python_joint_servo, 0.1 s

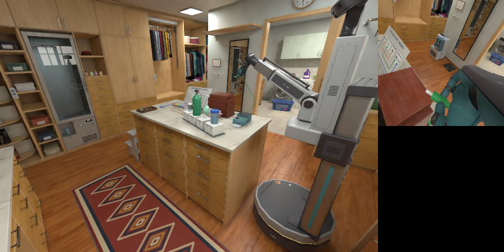R joints 3 119 146 -16 -80 53, 730 -57 1303, 28 22 -94, 62 -78 0, 0, tips 18 37 104, 19 59 103, 7 33 70, -8 29 64, -17 31 56. Torso joints 681. Base. Camera -227 1358 1475, 72 -58 -39, -64 -77 -3
arm.servo_j([0.045, 2.079, 0.146, -0.272, -1.405, 0.927])
arm.gripper.move(0.000)
arm.move_thumb(0.018, 0.037, 0.104)
arm.move_index(0.019, 0.059, 0.103)
arm.move_middle(0.007, 0.033, 0.070)
arm.move_ring(-0.008, 0.029, 0.064)
arm.move_little(-0.017, 0.031, 0.056)
torso.move(0.681)
base.move(0.000, 0.000, 0.000)

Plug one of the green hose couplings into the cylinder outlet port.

arm.servo_j([-0.035, 2.121, 0.161, -0.327, -1.465, 1.001])
arm.move_thumb(0.022, 0.060, 0.085)
arm.move_index(0.025, 0.037, 0.085)
arm.move_ring(-0.008, 0.029, 0.063)
arm.move_little(-0.017, 0.031, 0.057)
